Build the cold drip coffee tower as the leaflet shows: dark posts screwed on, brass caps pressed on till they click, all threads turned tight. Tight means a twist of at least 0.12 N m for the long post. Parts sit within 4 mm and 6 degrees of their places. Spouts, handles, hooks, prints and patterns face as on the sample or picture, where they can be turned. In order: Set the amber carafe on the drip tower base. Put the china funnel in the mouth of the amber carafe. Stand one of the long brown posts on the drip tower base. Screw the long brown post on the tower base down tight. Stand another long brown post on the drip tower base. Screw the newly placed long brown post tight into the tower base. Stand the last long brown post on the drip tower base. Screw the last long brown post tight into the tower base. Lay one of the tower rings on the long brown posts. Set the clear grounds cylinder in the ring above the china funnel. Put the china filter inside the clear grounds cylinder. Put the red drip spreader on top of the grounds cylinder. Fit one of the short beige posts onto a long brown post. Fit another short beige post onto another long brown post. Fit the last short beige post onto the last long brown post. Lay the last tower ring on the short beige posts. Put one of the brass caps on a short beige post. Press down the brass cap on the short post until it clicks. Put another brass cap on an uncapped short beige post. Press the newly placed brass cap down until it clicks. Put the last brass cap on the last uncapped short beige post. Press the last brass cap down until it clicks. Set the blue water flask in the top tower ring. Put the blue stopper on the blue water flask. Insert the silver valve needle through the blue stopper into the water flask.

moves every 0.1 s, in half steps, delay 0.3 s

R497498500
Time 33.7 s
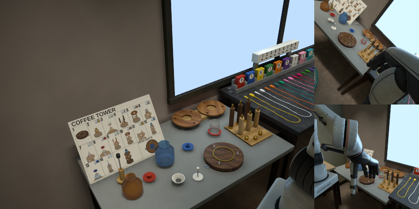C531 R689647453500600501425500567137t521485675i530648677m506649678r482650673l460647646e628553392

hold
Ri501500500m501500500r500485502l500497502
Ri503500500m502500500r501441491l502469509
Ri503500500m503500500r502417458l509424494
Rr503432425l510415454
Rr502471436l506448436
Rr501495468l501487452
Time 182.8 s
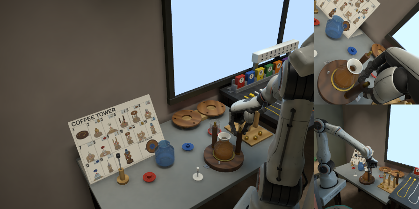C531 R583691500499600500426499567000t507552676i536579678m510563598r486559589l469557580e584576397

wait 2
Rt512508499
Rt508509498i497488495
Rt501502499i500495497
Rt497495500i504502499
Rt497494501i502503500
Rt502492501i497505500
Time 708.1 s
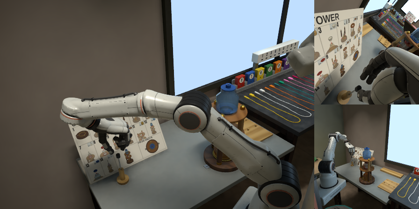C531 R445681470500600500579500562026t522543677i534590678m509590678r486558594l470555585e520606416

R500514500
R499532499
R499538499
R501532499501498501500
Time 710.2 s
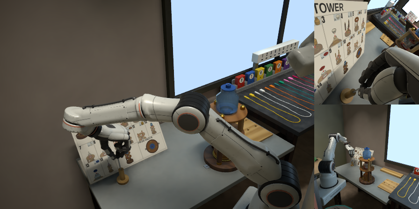C531 R445689470500600500578500562009t521550677i534578678m509581679r486558594l470555584e519607416

Rr500500496
Rr499501496l500501497
R503494500r499501496l500501497
R503472500
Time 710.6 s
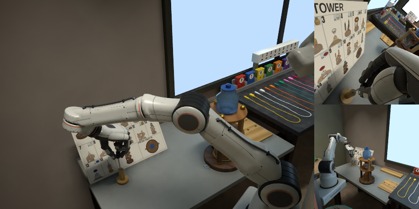C531 R445689470500600500578500562007t522551677i534579678m509581679r486557588l471556579e519607416

R501446501r500501497l500501497
R501422501
R506410500
R521404504t500509497i499496498m500494497r500502498l500501499
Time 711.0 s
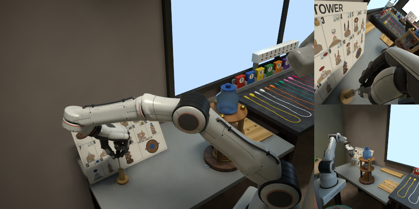C531 R445687470500600500578500562007t522551677i534579678m509581679r486558583l470558575e520606415

R540404508t500510497i499495498
R558412512t500511497r499502498
R572420515
R581424518
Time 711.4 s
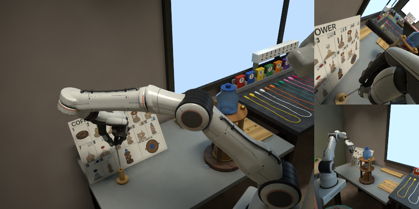C531 R446669470500600500578500562007t522551677i534579678m509581678r486559581l469559573e523603415

R581428518
R584430518
R584432518
R588432519501502499500
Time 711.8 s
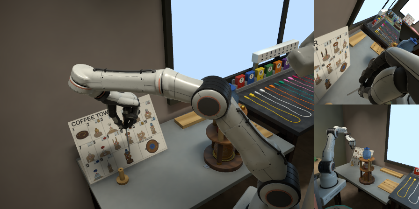C531 R460651473499600500578501562007t522551677i534578678m509581678r485561580l469559572e535592414

R585434519
R585434519
R586434518
R586432518
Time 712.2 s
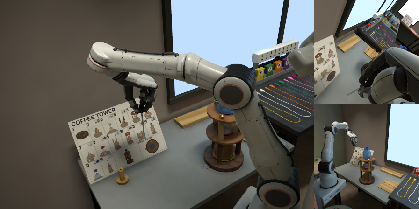C531 R477636477498600501578501562007t522551677i534578678m509581678r485561580l469559572e550584411

R584432518
R585432519
R585434519
R585434519
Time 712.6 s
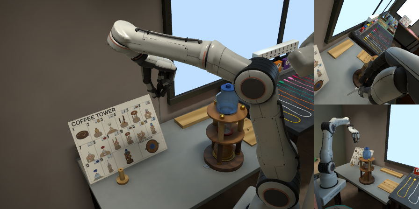C531 R495621481498600501578501562007t522551677i534578678m509581678r485561580l469559572e562579408

R585432517
R584432518
R585432519
R584434518501502499500
